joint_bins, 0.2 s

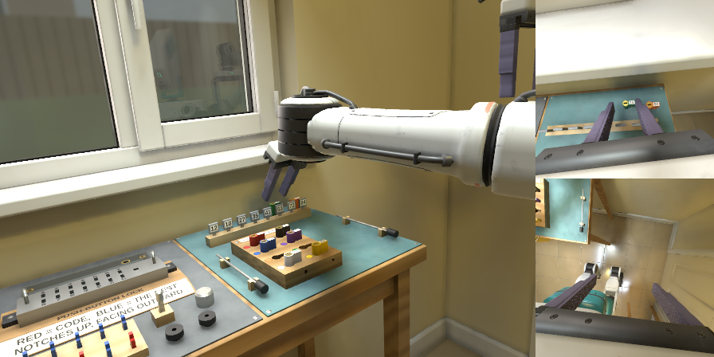R joints 143 47 -94 107 -43 111 -112, 304 -205 1145, 0 0 -100, 0 -100 0, 128. L joints 95 16 -92 60 -113 68 -128, 732 126 927, 58 4 -82, 6 -100 0, 48. Torso joints 279. Base. Camera -37 627 1174, 83 -52 -22, -55 -83 -9

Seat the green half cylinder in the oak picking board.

128 128 128 128 128 128 128 255 126 118 128 111 129 124 122 95 128 128 128 128
